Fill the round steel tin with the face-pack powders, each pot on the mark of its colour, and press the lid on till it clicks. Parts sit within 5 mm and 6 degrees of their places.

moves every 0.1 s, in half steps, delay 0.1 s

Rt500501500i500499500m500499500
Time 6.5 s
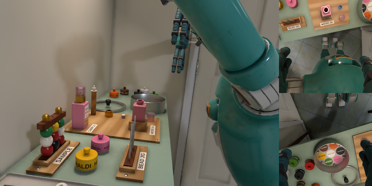C513 R542519480500600501465500406126t500425646i512574647m488574647e583475540 L529491411500600501535499594126t500575645i512426647m488426647e507460344

R496502508500502500500t500509500i500491500m500491500
R492506521500506500500t500512500i500488500m500488500
R485510538500512500500t500511499i500489499m500489499
R477514553500516500500t500508499i500490499m500490499
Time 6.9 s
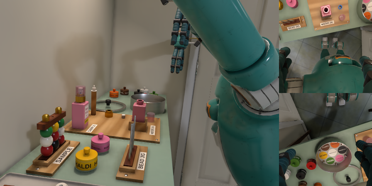C513 R540520483500600501462500408111t500435646i512563647m488563647e584475541 L529491410500600501535499594126t500575645i512426647m488426647e507460344

R474516565500518500500t500506500i500489500m500489500
R472518570500520500500t500506500i500488500m500488500
R470520570500522500500t500506500i500488500m500488500
R470518570500522500500t500507500i500488500m500488500
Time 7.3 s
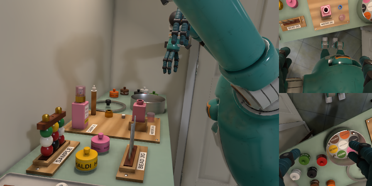C513 R535524497500600500449500414089t500444646i512550647m488550647e589480545 L529491411500600501535499594126t500575645i512426647m488426647e507460344

R470518570501522502500t500508500i500488500m500488500
R472518572501522502500t500509500i500488500m500488500
R472518572500522500500t500509500i500488500m500488500
R470518570500520500500t500509500i500488500m500488500e505506503
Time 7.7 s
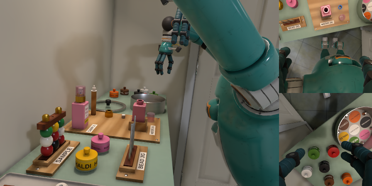C513 R528528513500600499435500424065t500453646i512536647m488536647e592485547 L529491411500600501535499594126t500575645i512426647m488426647e507460344

R470520570503520501500t500509500i500488500m500488500
R469518568503520501500t500511500i500489500m500489500
R472520570500522500500t500512500i500495500m500495500
R470518572500522500500t500512500i500496500m500496500
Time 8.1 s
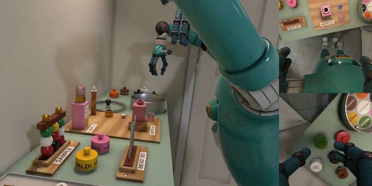C513 R522532529500600500424500435040t500465646i512522647m488522647e593487548 L529491410500600501535499594126t500575645i512426647m488426647e507460344

R470518570503522501500t500512500
R470520570503522501500t500504499i500495499m500495499
R472522570500520500500t500512495i500488496m500488496
R471524568500520500500t500503499i500498499m500498499
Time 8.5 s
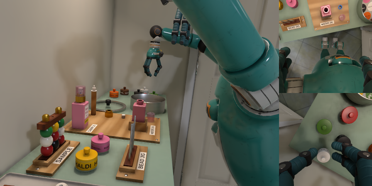C513 R515536545500600500414500449024t500477645i512518646m488518646e589489548 L529491410499600501535499594126t500575645i512426647m488426647e507460344

R471528568501522502500t500510498i500495499m500495499e474504496
R474536563503522501500t500498502i500506502m500506502
R479544553503520501500t500501500i500501500m500501500
R484552541500518500500t500496502i500505501m500505501
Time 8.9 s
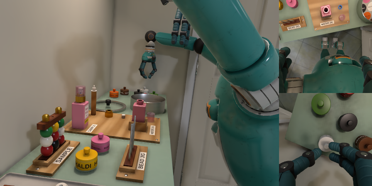C513 R510543559500600500407500463015t500483644i512515645m488515645e584491547 L529491410499600501535499594126t500575645i512426647m488426647e507460344

R489546524500514500500i500503501m500503501
R495536510500510500500
R499522503
hold
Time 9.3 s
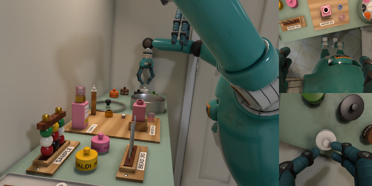C513 R508553564501600499404500473021t500480645i512518646m488518646e580495548 L529491411500600501535499594126t500575645i512426647m488426647e507460344

hold
R501502497i500499500m500499500
R503510495t500505500i500495500m500495500
R503520491
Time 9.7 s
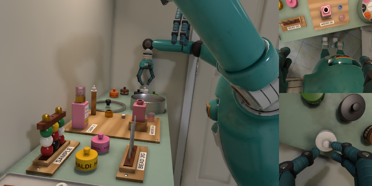C513 R508553563500600500404500472021t500480645i512518646m488518646e580495548 L529491411500600501535499594126t500575645i512426647m488426647e507460344

R504528492501502502500t500505500i500495500m500495500
R503530497t500505500i500495500m500495500
R502520499t500505500i500495500m500495500
Rt500505500i500495500m500495500
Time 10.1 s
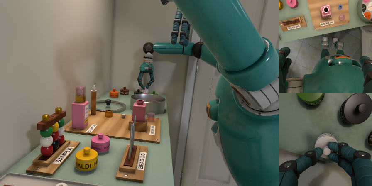C513 R508559562500600500404500473008t500487645i512512647m488512647e582497549 L529491411500600501535499594126t500575645i512426647m488426647e507460344

Rt500501500i500499500m500499500
Rt500503498i500498498m500497498
Rt500507496i500496497m500494497
Rt500507497
Ri500496499
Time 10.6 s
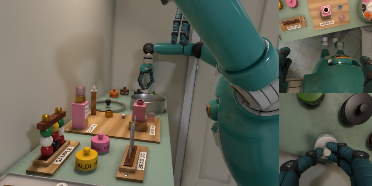C513 R509560562500600500404500473005t500489645i512510646m488511646e582497549 L529491411500600501535499594126t500575645i512426647m488426647e507460344

hold
R498496501
R498478501502500499500
R500456494
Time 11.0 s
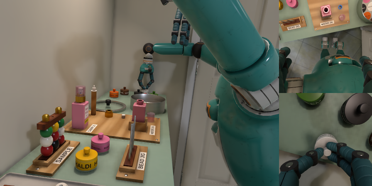C513 R508559562500600500404500473004t500489645i512510646m488511646e582497549 L529491411500600501535499594126t500575645i512426647m488426647e507460344

R501438477500510500500
R503430455500520500500e502468493
R503444430499528498500
R503466409499530498500
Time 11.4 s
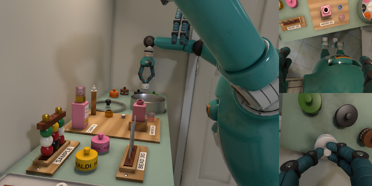C513 R509547557500600501402500480004t500489645i512510646m488511646e583492548 L529491411500600501535499594126t500575645i512426647m488426647e507460344

R502484401499530498500
R502494401500530500500
R502500401500532500500
R502498399497532499500e479484488
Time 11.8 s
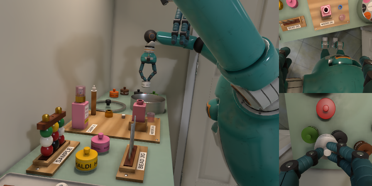C513 R509543536500600501400500503004t500489645i512510646m488511646e582489547 L529491411500600501535499594126t500575645i512426647m488426647e507460344

R504498398497532499500e477484486
R504500398498532501500e472484484
R504502400498532501500e466482479
R502500401499530498500
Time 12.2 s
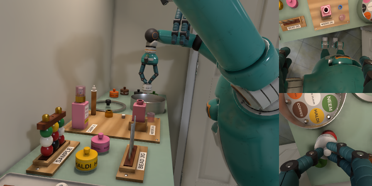C513 R509542514500600501404500527004t500489645i512510646m488511646e577486544 L529491410500600501535499594126t500575645i512426647m488426647e507460344

R503500403499530498500
R502498407498528501500
R502500428498522501500
R502500453500514500500
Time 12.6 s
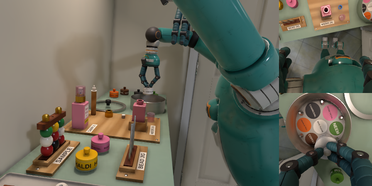C513 R510543492501600501412500547004t500489645i512510646m488511646e568483538 L528491410500600501535499594126t500575645i512426647m488426647e507460344

R501500477
R500500492498502501500
R500500500
hold
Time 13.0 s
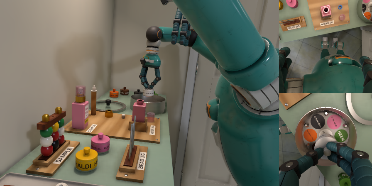C513 R510543486500600501415500553004t500489645i512510646m488511646e565482536 L529491410500600501535499594126t500575645i512426647m488426647e507460344

hold
hold
R499516498
R501534497
